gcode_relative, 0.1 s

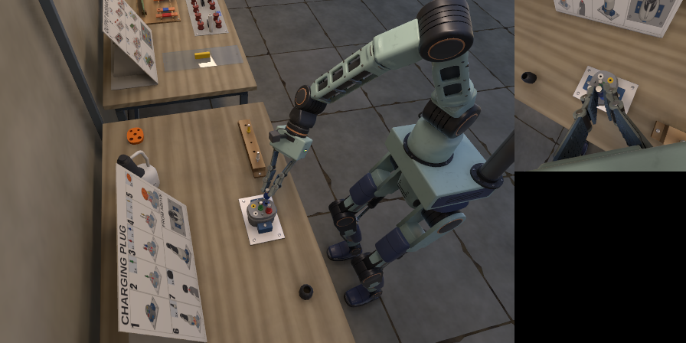R 528 -2 138, 44 35 -83, 61 -79 -1, 12. Base. Camera 745 565 999, -18 -58 -79, -97 24 4

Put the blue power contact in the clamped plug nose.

G91 G1 X-0.9 Y-0.8 Z-2.0 A0.1 B-0.4 C0.1 S0.4
